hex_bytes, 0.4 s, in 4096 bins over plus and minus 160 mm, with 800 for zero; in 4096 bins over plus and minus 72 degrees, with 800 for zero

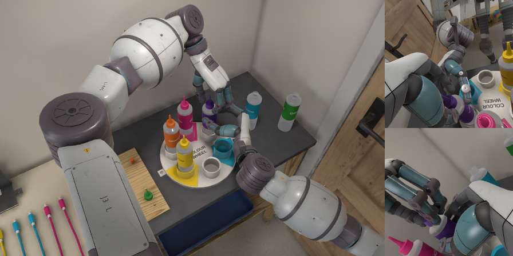R 55 821 647, -78 20 59, 61 0 80, 38, tips 21 29 153, 33 87 155, 9 87 154. L 43 767 655, -2 100 -1, -79 -1 61, 34, tips 22 -31 153, 33 -85 154, 9 -85 155. Base. Camera 1757, -1 81 59, 100 1 0

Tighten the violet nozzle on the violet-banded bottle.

800800800800800800CDC8008008008008008008008008008027E37FF81080A3C6B7C800800800800800800800800800800800800
